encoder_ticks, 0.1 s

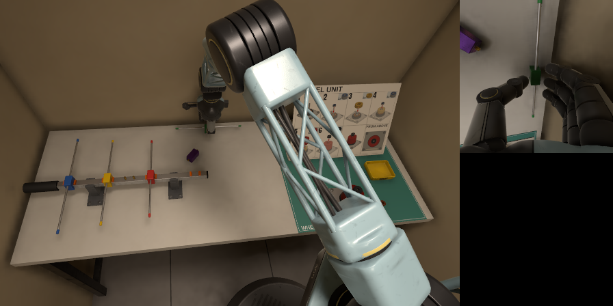R joints 23 58 -18 87 24 28 1, 704 -472 55, 12 -15 -98, 59 -79 19, 29, tips 0 -27 176, 30 25 178, 0 25 178, -30 25 178. Torso joints 632. Base. Camera 314 187 929, 23 -53 -81, -87 -49 8
2311,2705,1844,3043,2326,2364,2056,29,0,-27,176,30,25,178,0,25,178,-30,25,178,632,0,0,2048

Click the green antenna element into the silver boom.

2314,2716,1849,3039,2328,2354,2054,29,0,-28,176,30,25,178,0,25,178,-30,24,178,632,0,0,2048
